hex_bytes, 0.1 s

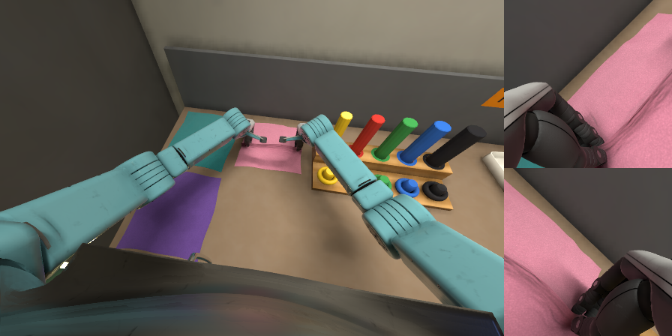R 177 579 470, 0 100 0, 18 0 98, 0, tips 14 36 124, 21 49 125, 4 51 124. L -14 593 505, 0 100 0, -18 0 -98, 0, tips 15 -36 125, 21 -49 125, 5 -47 126. Base. Head 9 57. Camera 1413, 0 84 54, 100 0 0

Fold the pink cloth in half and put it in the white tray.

8017F97CE800800800FFF8008008008008008008008008007F980B7C2800800800FEB800800800800800800800800800800800800800800
